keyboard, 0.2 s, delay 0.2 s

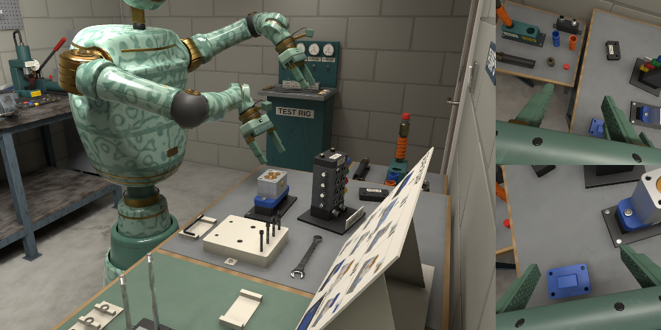R 74 406 1164, 50 81 -30, -52 0 -86, 110. L 195 210 1303, 51 82 -26, -44 -1 -90, 67. Base. Camera 506, 0 35 93, 100 0 0

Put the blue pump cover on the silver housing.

R> d1 f13 w7
